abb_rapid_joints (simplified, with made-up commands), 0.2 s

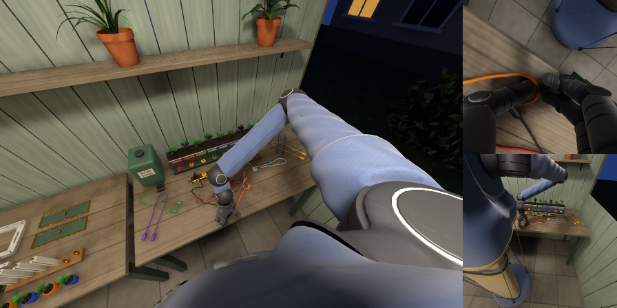R joints 77 31 -125 127 -62 -33 61, 424 -134 859, 1 -1 -100, -50 87 -2, 9, tips 0 -18 173, 15 13 175, -15 14 175. Torso joints 922. Base. Camera 128 -38 1735, 61 -26 -75, -40 -92 0
MoveAbsJ [77.4,30.7,-124.7,126.6,-62.4,-32.9,61.4], v10, fine, tool0;
g_MoveTo 8.6;
Set_thumb [0.0,-17.6,173.3];
Set_index [15.2,13.5,174.9];
Set_middle [-15.2,13.6,174.9];
Set_torso [921.8];
Set_base [0.0,0.0,0.0];

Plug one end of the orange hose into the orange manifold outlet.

MoveAbsJ [76.4,27.5,-123.5,125.6,-63.4,-32.3,64.2], v200, fine, tool0;
g_MoveTo 12.0;
Set_thumb [0.0,-18.6,175.3];
Set_index [15.2,16.5,176.9];
Set_middle [-15.2,16.4,176.1];
